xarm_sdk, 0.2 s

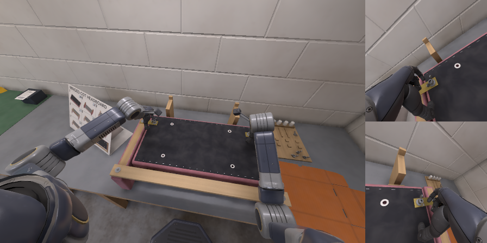R 555 -264 181, 0 0 -100, 78 -62 0, 39, tips 15 10 114, 15 85 117, 6 44 74, -10 40 66, -21 39 59. L 567 262 182, 0 0 -100, -100 -6 0, 39, tips 15 -10 115, 15 -85 117, 7 -44 74, -10 -40 66, -22 -39 60. Base. Camera 111 13 738, 66 10 -75, 16 -99 0
right.set_servo_cartesian([554.9, -264.1, 181.3, 179.8, 0.0, 51.4])
right.set_gripper_position(346)
right.move_thumb(14.7, 10.3, 114.4)
right.move_index(15.0, 84.7, 116.7)
right.move_middle(6.5, 44.0, 73.7)
right.move_ring(-9.7, 40.2, 65.9)
right.move_little(-21.5, 38.8, 59.3)
left.set_servo_cartesian([567.1, 262.2, 182.0, -179.9, -0.2, -86.4])
left.set_gripper_position(349)
left.move_thumb(15.2, -10.0, 114.7)
left.move_index(15.1, -84.9, 116.6)
left.move_middle(6.5, -43.8, 74.1)
left.move_ring(-10.0, -40.3, 65.8)
left.move_little(-21.7, -39.1, 59.9)
base.move(0.0, 0.0, 0.0)

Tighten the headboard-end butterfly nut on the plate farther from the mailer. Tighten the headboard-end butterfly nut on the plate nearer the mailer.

right.set_servo_cartesian([553.6, -262.0, 180.8, 179.9, 0.0, 51.2])
right.set_gripper_position(394)
right.move_thumb(14.7, 6.3, 120.3)
right.move_index(15.0, 88.0, 121.4)
right.move_middle(6.5, 44.0, 73.8)
right.move_ring(-9.7, 40.1, 65.1)
right.move_little(-20.9, 38.8, 59.0)
left.set_servo_cartesian([564.4, 262.1, 181.2, -180.0, -0.3, -86.3])
left.set_gripper_position(387)
left.move_thumb(15.2, -7.1, 120.0)
left.move_index(15.1, -87.7, 121.5)
left.move_middle(6.5, -44.0, 73.6)
left.move_ring(-10.0, -40.2, 65.4)
left.move_little(-21.2, -39.2, 59.4)
